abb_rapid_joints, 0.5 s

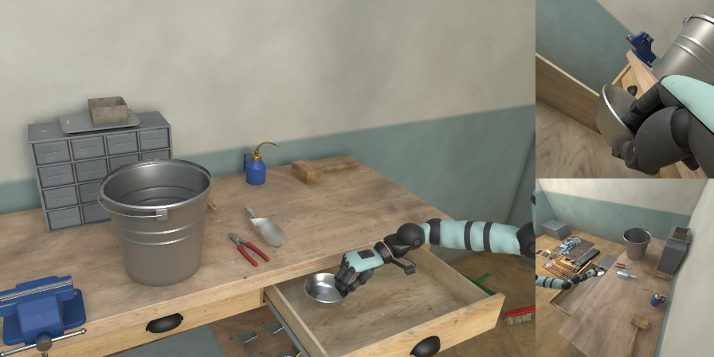R joints -26 -8 89 -50 -24 -10, 241 361 836, 10 39 -91, 14 90 40, 0, tips 15 42 123, 21 55 124, 5 53 124, -12 43 55, -28 40 50. Torso joints 393. Base. Camera -517 1007 1646, 80 -41 -44, -44 -90 4
MoveAbsJ [-26.1,-7.5,89.0,-50.2,-23.8,-9.7], vmax, fine, tool0;
g_MoveTo 0.0;
Set_thumb [15.5,41.9,123.4];
Set_index [21.2,55.2,123.9];
Set_middle [5.0,53.0,124.0];
Set_ring [-11.8,43.1,55.3];
Set_little [-27.8,40.5,50.4];
Set_torso [393.1];
Set_base [0.0,0.0,0.0];

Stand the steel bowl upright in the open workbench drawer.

MoveAbsJ [-25.8,-4.4,68.9,-45.4,-12.0,-23.2], vmax, fine, tool0;
Set_thumb [19.7,72.5,107.3];
Set_index [19.7,37.1,115.2];
Set_middle [5.0,35.4,112.8];
Set_ring [-11.7,43.1,55.2];
Set_little [-27.6,40.6,50.4];
